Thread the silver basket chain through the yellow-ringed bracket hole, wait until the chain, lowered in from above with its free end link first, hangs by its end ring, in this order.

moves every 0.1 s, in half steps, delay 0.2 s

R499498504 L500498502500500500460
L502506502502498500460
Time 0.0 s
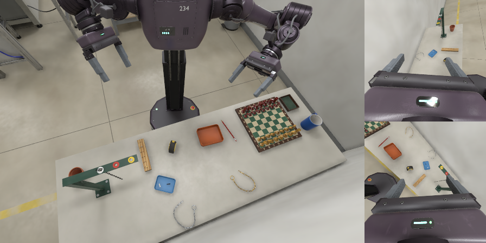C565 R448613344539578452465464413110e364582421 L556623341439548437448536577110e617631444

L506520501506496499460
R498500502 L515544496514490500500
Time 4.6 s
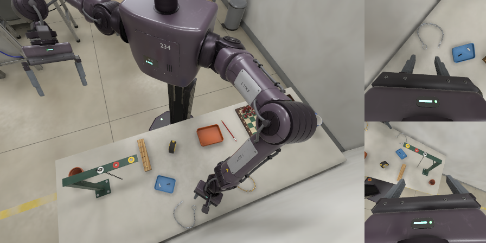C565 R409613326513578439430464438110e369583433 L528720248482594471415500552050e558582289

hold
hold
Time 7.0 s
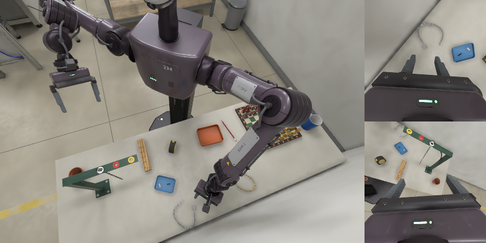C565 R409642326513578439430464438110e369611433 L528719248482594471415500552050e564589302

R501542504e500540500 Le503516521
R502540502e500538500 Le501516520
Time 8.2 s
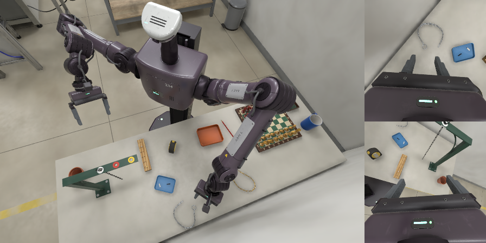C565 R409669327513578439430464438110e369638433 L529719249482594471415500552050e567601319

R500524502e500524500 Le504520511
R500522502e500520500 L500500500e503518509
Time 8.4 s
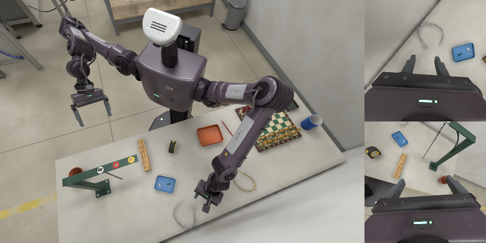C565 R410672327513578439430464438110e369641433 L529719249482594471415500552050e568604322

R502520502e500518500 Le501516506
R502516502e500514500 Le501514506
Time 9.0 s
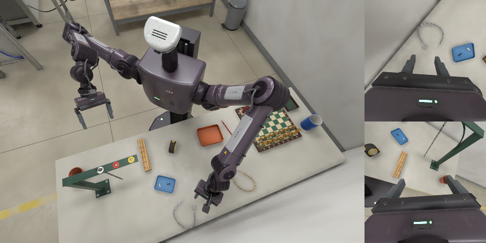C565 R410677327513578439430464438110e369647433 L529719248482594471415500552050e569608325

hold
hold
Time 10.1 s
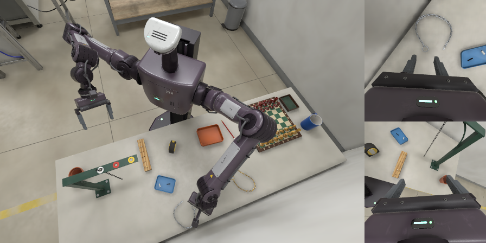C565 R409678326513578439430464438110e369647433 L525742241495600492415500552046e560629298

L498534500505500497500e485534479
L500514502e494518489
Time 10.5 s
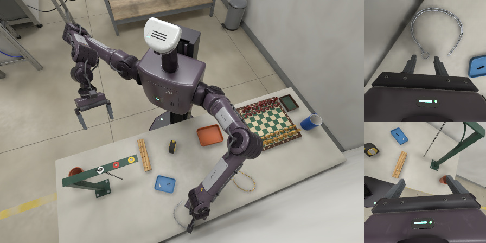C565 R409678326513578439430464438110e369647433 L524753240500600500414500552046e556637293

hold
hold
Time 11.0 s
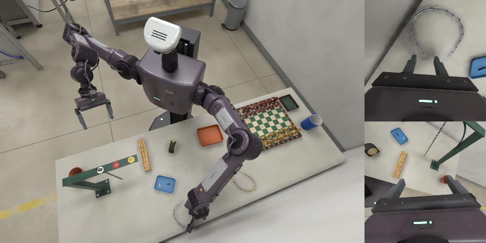C565 R409678326513578439430464438110e369647433 L524753240500600500414500552046e556637293

hold
hold
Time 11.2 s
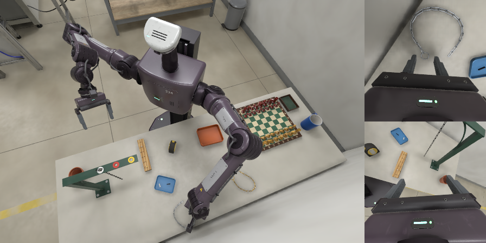C565 R409678327513578439430464438110e369647433 L524753240500600500415500552046e556636293

hold
L500502502
L500506502
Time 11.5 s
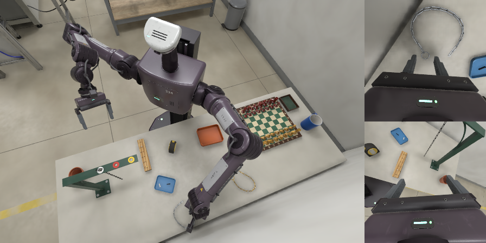C565 R409678327513578439430464438110e369647433 L524753240500600500415500552046e556636293

L502508500e501516494
L502510500e505522493
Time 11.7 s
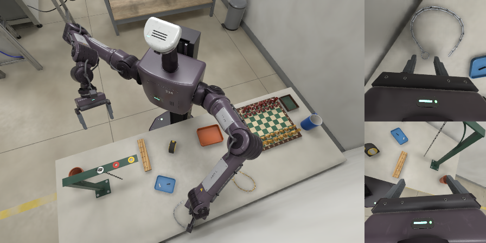C565 R409678327513578439430464438110e369647433 L524754240500600500414500552046e556637293

L502510500e503520492
L500510500
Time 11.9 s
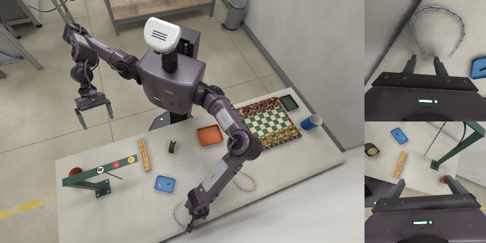C565 R409678327513578439430464438110e369647433 L524755240500600500414500552046e557639292

L500510502
L501510504
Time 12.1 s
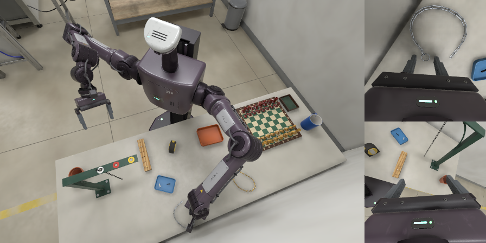C565 R410678326513578439430464438110e369647433 L524756240500600500414500552046e558640292

L502510502
L502510502
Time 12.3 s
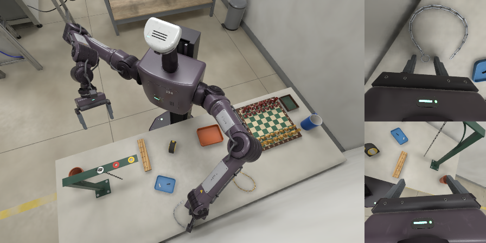C565 R409678326513578439430464438110e369647433 L524757240500600500414500552046e557641292

L502498502
hold
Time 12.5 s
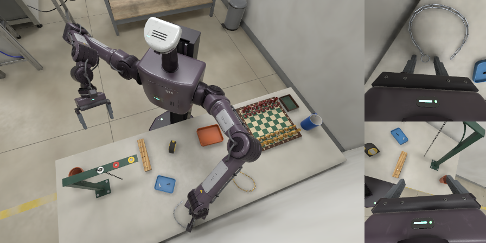C565 R409678327513578439430464438110e369647433 L524757240500600500414500552046e557641291

hold
hold
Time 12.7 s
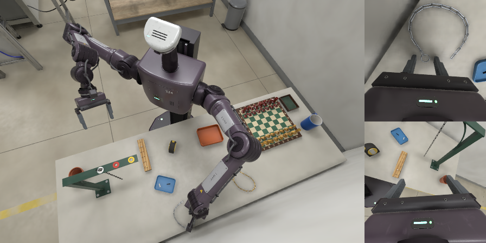C565 R409678326513578439430464438110e369647433 L524757240500600500414500552046e557641292

hold
hold
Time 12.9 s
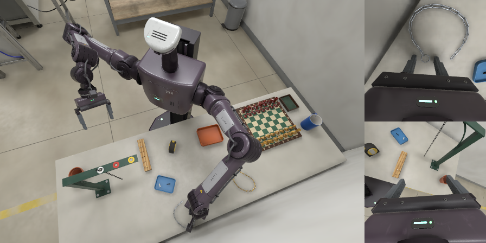C565 R409678326513578439430464438110e369647433 L524757240500600500414500552046e557641292

L500500500
L500502500500500500460
L500502502500500500460
L500502502500500500460
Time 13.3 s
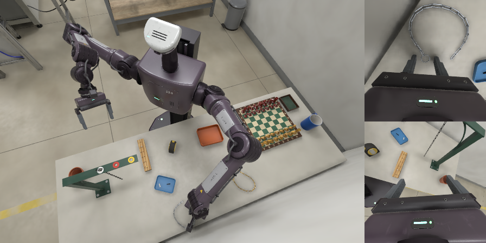C565 R409678327513578439430464438110e369647433 L524757240500600500414500552046e557641292

hold
hold
L502502502500500500464
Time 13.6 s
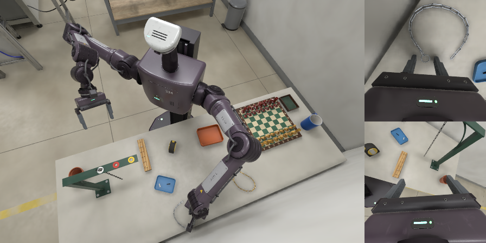C565 R410678327513578439430464438110e369647433 L524757240500600500414500552044e557641292

hold
hold
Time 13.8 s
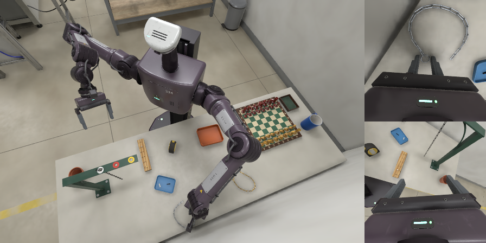C565 R409678327513578439430464438110e369647433 L524757240500600500414500552024e557641291

hold
hold
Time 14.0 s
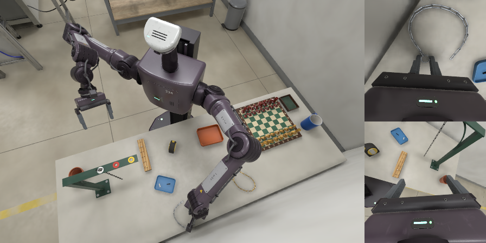C565 R409678327513578439430464438110e369647433 L524757240500600500414500552023e557641292

R502496502
R502490502e500488500 L502494502e494496497
R502482502e500480498 L502486502e494488497
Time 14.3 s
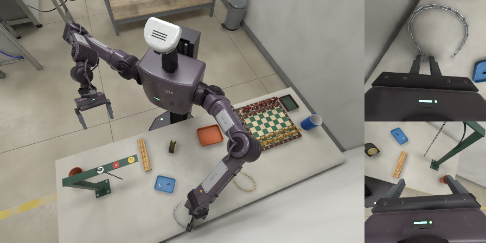C565 R409678327513578439430464438110e369647433 L524757240500600500414500552023e557641292

R502476502e500472498 L502474500e496478497
R502468502e500464498 L502466500e496470497
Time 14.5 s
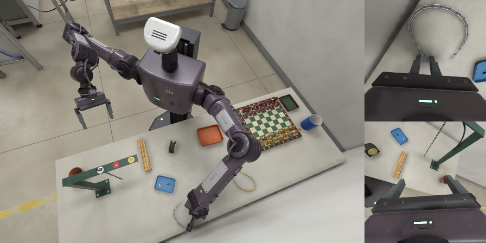C565 R409676326513578439430464438110e369645433 L524756240500600500414500552023e557639291

R499458504e502456500 L500456502e496464497
R499452504e504450501 L500452502e496458499
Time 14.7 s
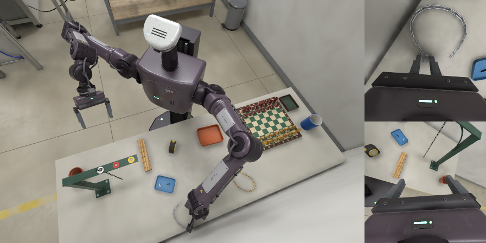C565 R410673326513578439430464438110e369642433 L524753240500600500414500552023e557636292

R502450502e504448501 L502448502e496456499
R502452502e502450500 L502452502e496458499
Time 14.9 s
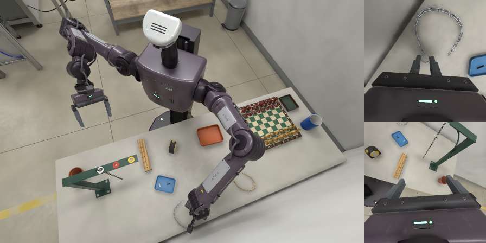C565 R409668327513578439430464438110e369637433 L524748240500600500414500552023e557631292

R502458502e500454498 L502458502e494462497
R502458502e500454498 L502458502e494462497
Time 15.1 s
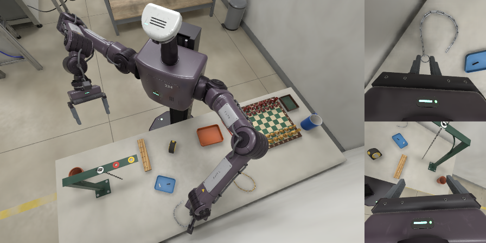C565 R409663327513578439430464438110e370631433 L524743240500600500414500552023e558625292

R500456502e502454500 L500456502e496462497
R500458502e500456500 L500458502e496464497
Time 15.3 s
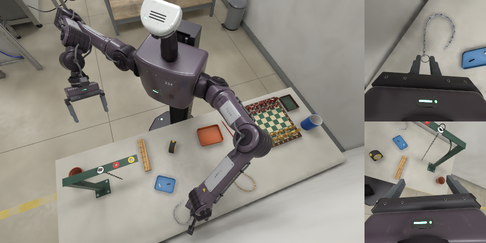C565 R410658327513578439430464438110e370627433 L524738240500600500414500552023e558621292

R502460502e500456498 L502460502e494464497
R502462502e500456498 L502460500e494464497
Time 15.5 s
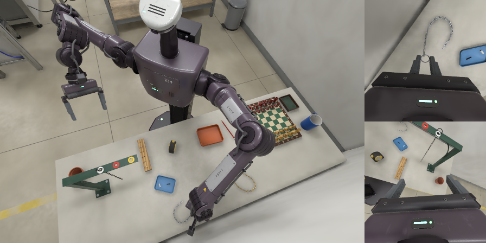C565 R409653326513578439430464438110e370622433 L524733240500600500414500552023e558616292

R502458502e500456500 L502458502e494462497
R502458502e500456500 L502458502e494462497
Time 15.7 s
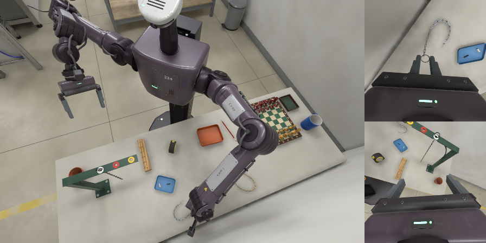C565 R409649326513578439430464438110e370618433 L524729240500600500414500552023e558612292

R501462504e500458498 L500460502e494464497
R501460504e500456500 L500458502e494464497
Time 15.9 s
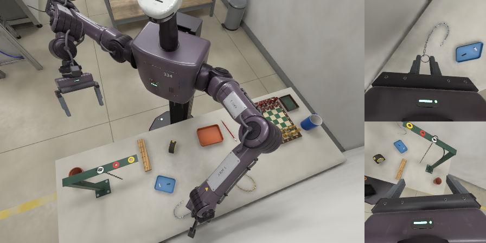C565 R409644326513578439430464438110e370613433 L524724240500600500414500552023e558607292

R500456502e502452500 L502456502e496462497
R500458502e500454498 L502458502e496462497
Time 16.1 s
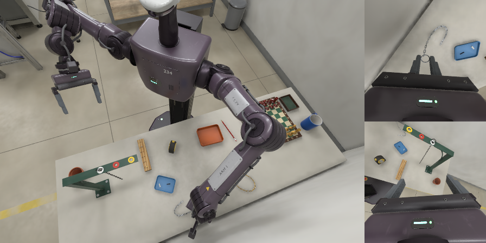C565 R410640327513578439430464438110e370609433 L524720240500600500414500552023e558603292

R501458504e500456498 L502458502e494462497
R502458502e500454498 L502458502e494462497
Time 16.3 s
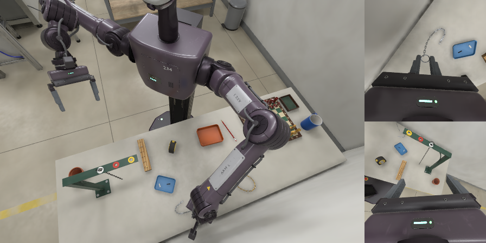C565 R409635326513578439430464438110e370604433 L524715240500600500414500552023e558598292

R502458502e502454498 L500458502e494462497
R501462504e500458498 L500462502e494466497
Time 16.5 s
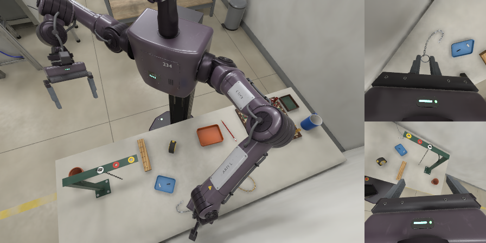C565 R409631327513578439430464438110e370599433 L524711240500600500414500552023e558593292

R501460504e500456500 L502458502e494464497
R500456502e502454498 L502456502e496460497
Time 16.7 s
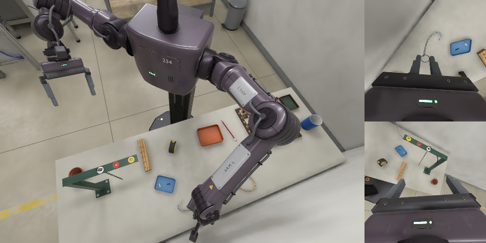C565 R409626326513578439430464438110e370595433 L524706240500600500414500552023e558589292

R500458502e502454498 L502458502e494462497
R501462504e500456498 L502460502e494464497
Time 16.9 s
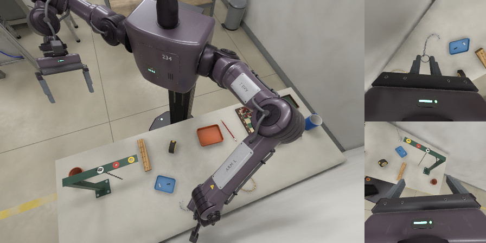C565 R409622326513578439430464438110e370590433 L524701240500600500414500552023e558584292

R501458504e500454498 L502456502e494462497
R502456502e500454498 L502458502e494462497
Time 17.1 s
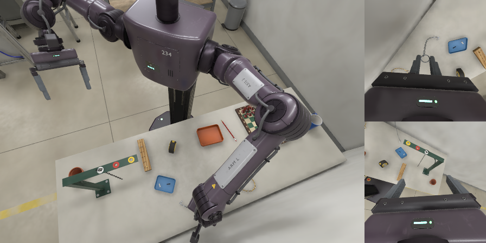C565 R409617326513578439430464438110e370586433 L524697240500600500414500552023e558580292

R502462502e500456498 L502462502e494466497
R502472502e498464498 L500470502e493472495
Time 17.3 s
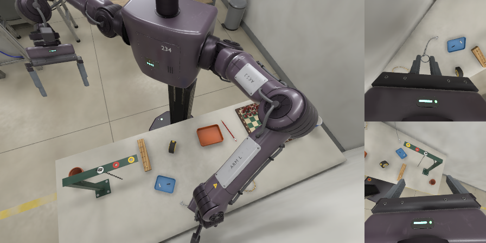C565 R409612326513578439430464438110e370581433 L524692240500600500414500552023e558575292

R502478502e496474497 L500478502e493480495
R499488504e498484498 L502488502e495490495
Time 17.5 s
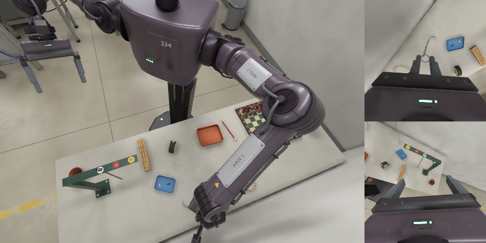C565 R409609326513578439430464438110e369578433 L524689240500600500414500552023e557571292

hold
hold
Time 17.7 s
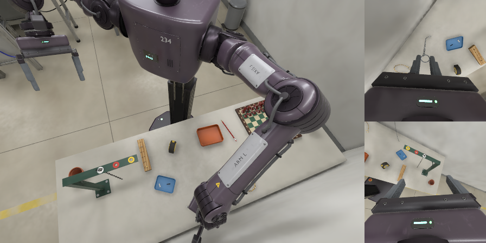C565 R410607326513578439430464438110e369576433 L524687240500600500414500552023e557570291

L500496502
hold
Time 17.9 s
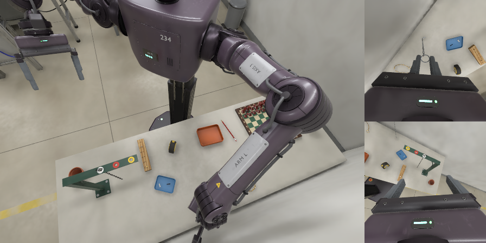C565 R409607326513578439430464438110e369577433 L524687240500600500414500552023e557570291

hold
hold
